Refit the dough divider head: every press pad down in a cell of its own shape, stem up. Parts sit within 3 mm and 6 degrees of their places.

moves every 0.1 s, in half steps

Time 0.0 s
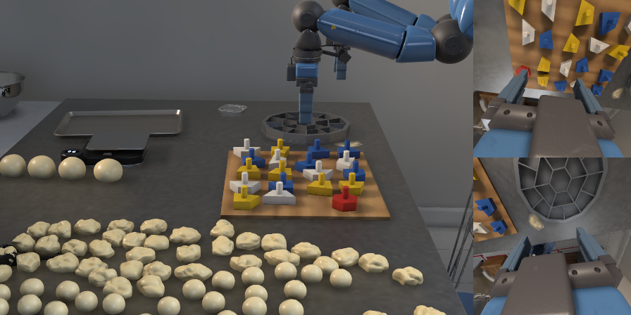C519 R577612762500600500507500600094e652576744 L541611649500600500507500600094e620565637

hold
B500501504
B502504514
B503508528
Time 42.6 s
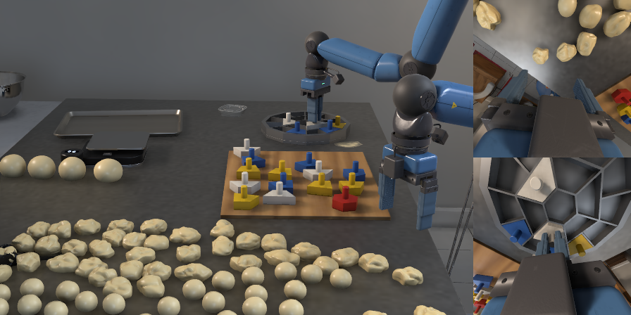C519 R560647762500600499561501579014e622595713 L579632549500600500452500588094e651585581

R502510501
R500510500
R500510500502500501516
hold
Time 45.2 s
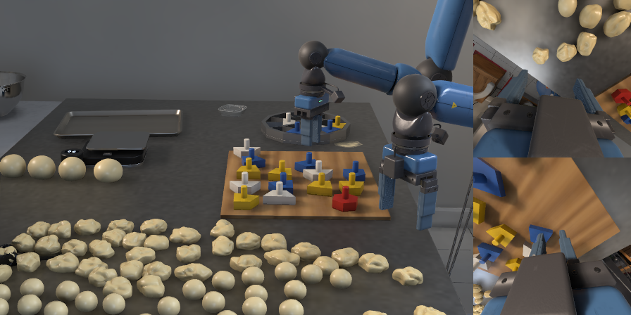C519 R549641687500600500561500579030e627598694 L579632549500600500452500588094e651585581

R493502448
R497502473
hold
R499500502500500500500
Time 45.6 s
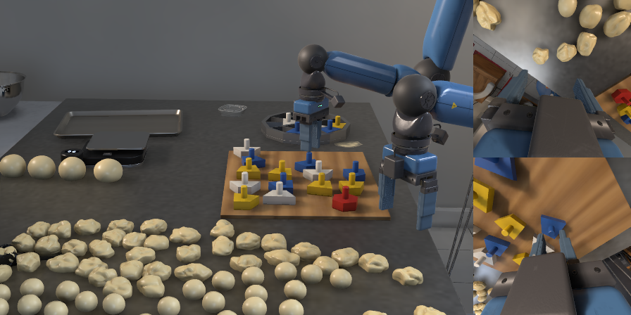C519 R548642679500600500561500579030e626597693 L579632549500600500452500588094e651585581

hold
R500502500
R497516498
R495532497
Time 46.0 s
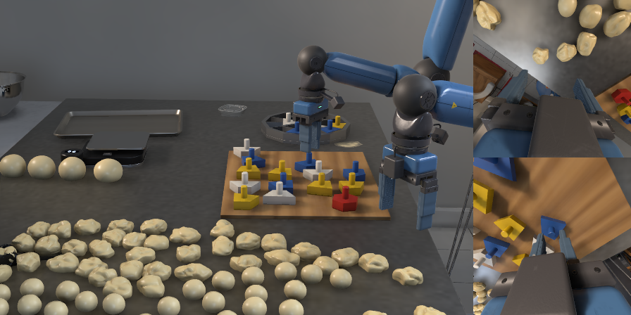C519 R548643679501600500561500579030e626597693 L579632549500600500452500588094e651585581

R494534499
R497528501501500503477
R500516500
R503506499500500500500
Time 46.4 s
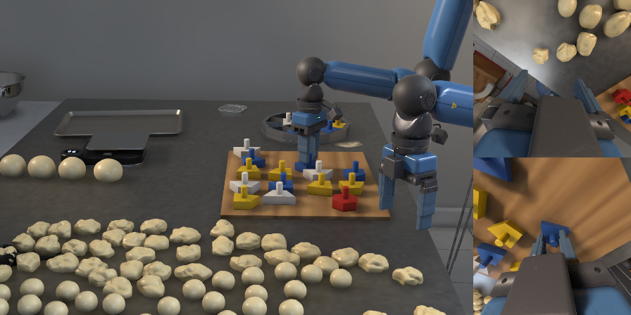C519 R547650679500600500561500579030e626597693 L579632549500600500452500588094e651585581

hold
R500500500
hold
hold
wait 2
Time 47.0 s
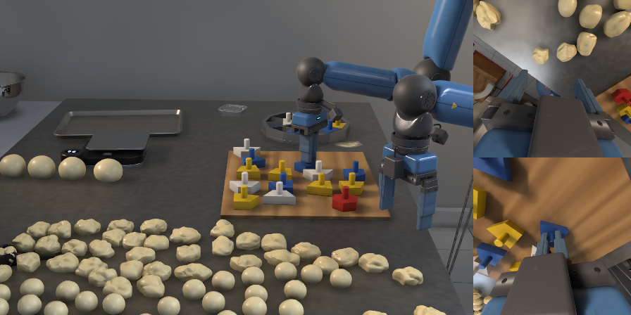C519 R547650679500600500561500579014e626597693 L579632549500600500452500588094e651585581

R500472500
R499444502
R499432511
R499438527500498500500
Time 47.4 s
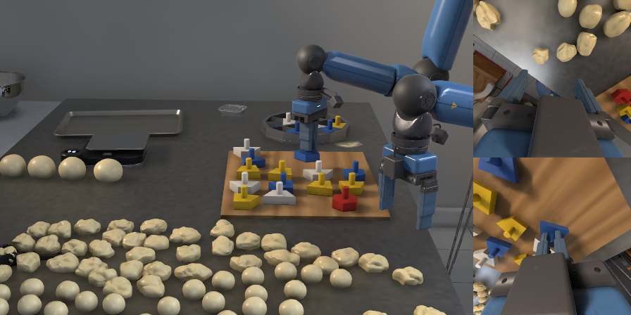C519 R547640680500600500561500579014e625597693 L579632549500600500452500588094e651585581

R497458555500496500500
R493480583501494498500
R492492596501494498500
R492498601500494500500
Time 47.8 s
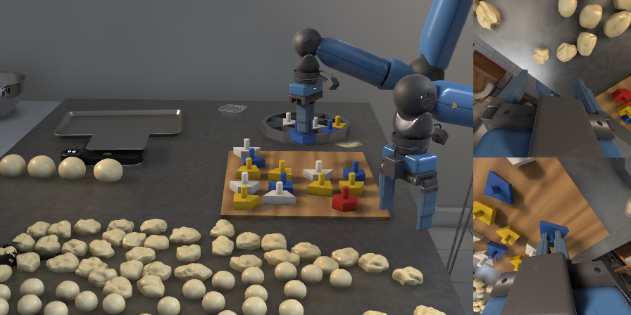C519 R546634696500600500558500582014e623597696 L579632549500600500452500588094e651585581

R492500601500494500500
R492500601502494501500
R493500599502492501500
R490500600502492501500
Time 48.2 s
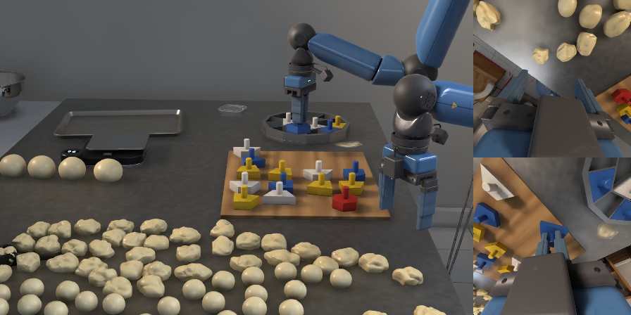C519 R544634719500600499553501585014e619596702 L579632549500600500452500588094e651585581

R490498600502494501500
R492498601501494498500
R492500601501494498500
R492500601502494501500
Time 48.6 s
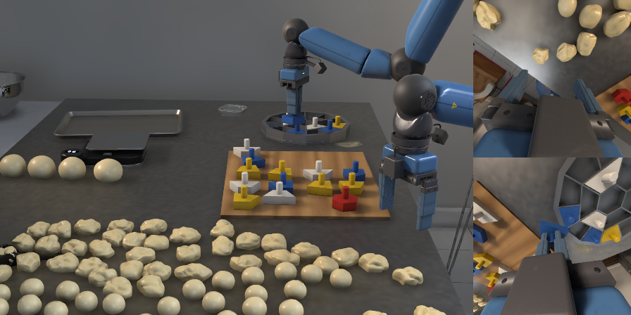C519 R542634741501600499549500587014e613592710 L579632549500600500452500588094e651585581

R493498599502494501500
R493498599502492501500
R490498600502492501500
R490498600500494500500
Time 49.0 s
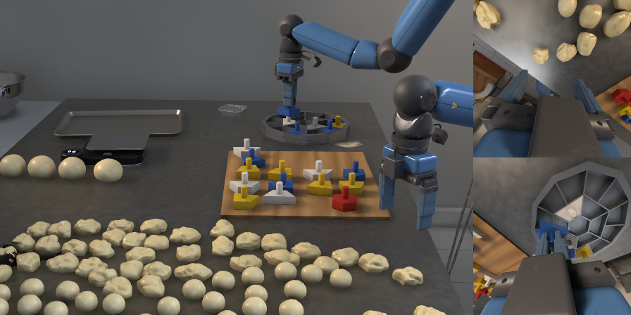C519 R540634764500600500544500590014e606587721 L579632549500600500452500588094e651585581

R493498599500494500500
R493498599502494501500
R492498592502494501500
R493500583502494501500
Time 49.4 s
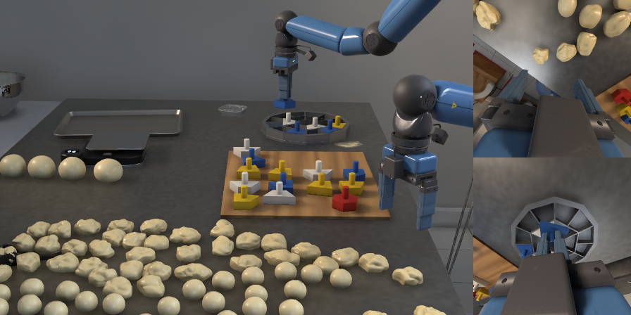C519 R538634785500600500540500592014e599577734 L579632549500600500452500588094e651585581

R494510556
R498522529
R500536509
R500540500
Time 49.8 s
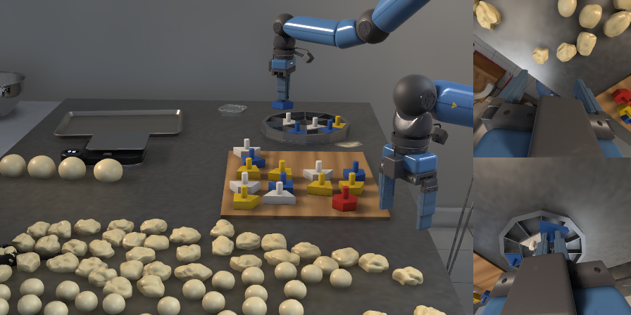C519 R537639794500600500539500592014e596571740 L579632549500600500452500588094e651585581

R500528500
R500512500
R500504500
hold
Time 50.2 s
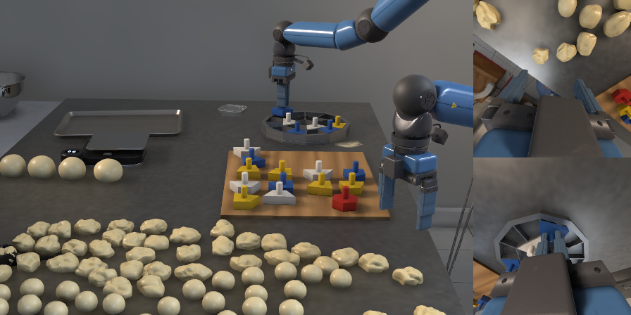C519 R537644794500600500539500592014e596571740 L579632549500600500452500588094e651585581

hold
hold
R501500498500498500500
R501502498
R501506498
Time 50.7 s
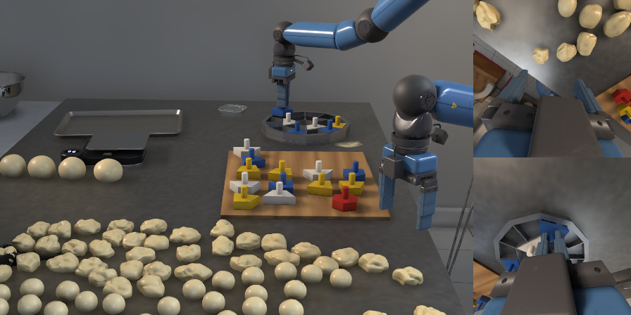C519 R537644793500600500538500593014e596571740 L579632549500600500452500588094e651585581

R500508500
R500510500
R500510500
R501510498
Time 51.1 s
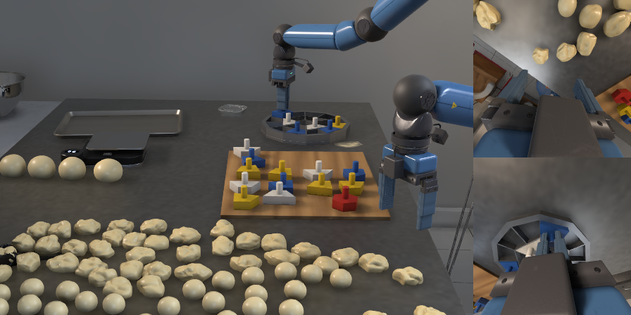C519 R537646793500600500538500593014e595570741 L579632549500600500452500588094e651585581

R500510500
R500512500
R500510500
R503508499500500500516
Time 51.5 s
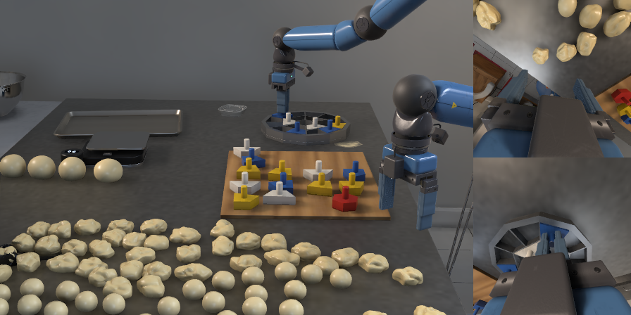C519 R537649793500600500538500593014e595569741 L579632549500600500452500588094e651585581

R500504500
R500502500
hold
hold
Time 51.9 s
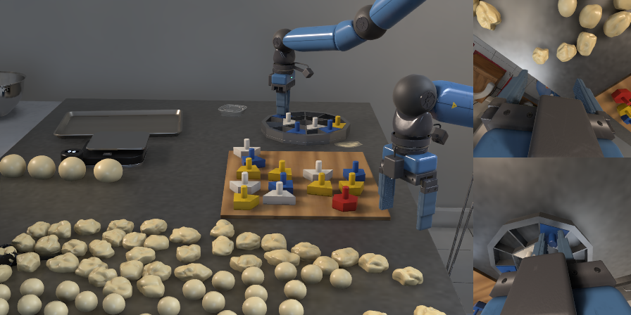C519 R537650793500600501538500593030e594569741 L579632549500600500452500588094e651585581

hold
hold
hold
R500470500
R499442497
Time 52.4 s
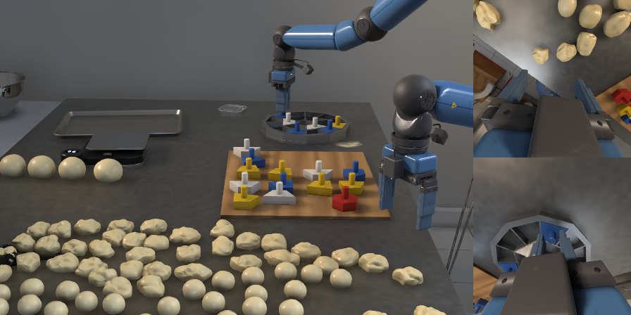C519 R537645794500600501538500593030e595570741 L579632549500600500452500588094e651585581

R491452475
R483474449
R473490425
R467498411
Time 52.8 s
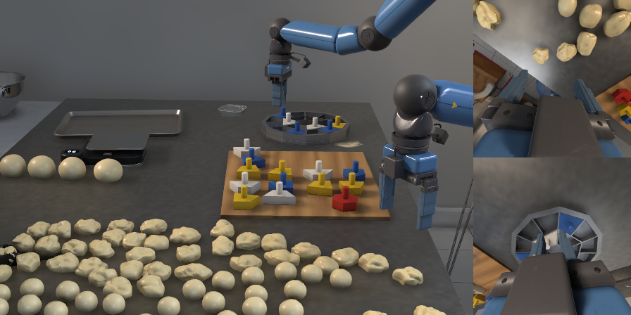C519 R533640781500600501538499593030e596576734 L579632549500600500452500588094e651585581

R467502404
R467502404
R467502404
R466502405
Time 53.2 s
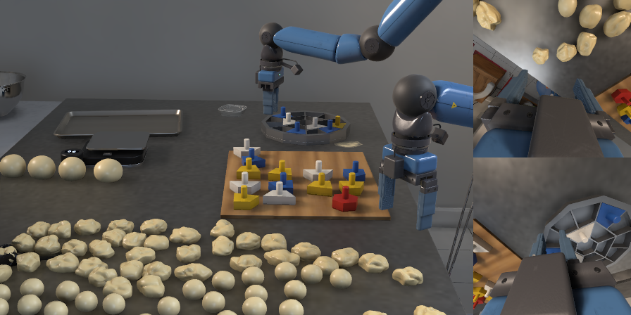C519 R525640759500600501538499593030e596581723 L579632549500600500452500588094e651585581

R466502405
R466502405
R466504405
R466502405
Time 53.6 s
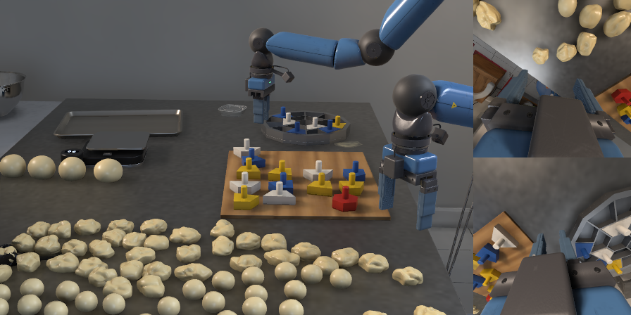C519 R517641738500600501538499593030e594582714 L579632549500600500452500588094e651585581

R467500404497500501500
R467502404
R466502405
R466500410
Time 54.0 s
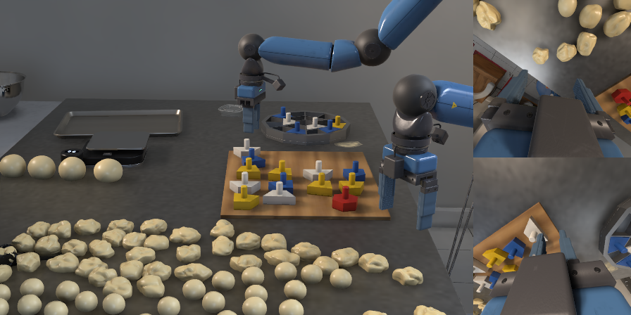C519 R510641717500600500538500593030e590580706 L579632549500600500452500588094e651585581

R474500428
R485502453
R491500479
hold
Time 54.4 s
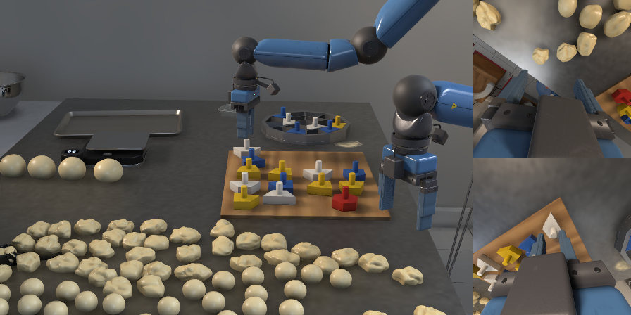C519 R506642708500600500538500593030e586578701 L579632548500600500452500588094e651585581

R502500501
hold
hold
hold
R503516502501500498500
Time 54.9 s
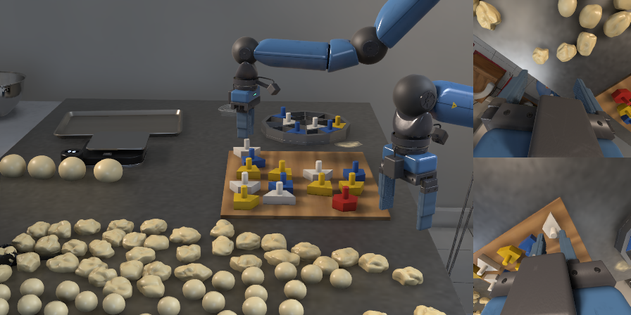C519 R507642708500600500538501593030e586578701 L579632549500600500452500588094e651585581

R507532504
R505534503
R502528501500500500477
R500516500
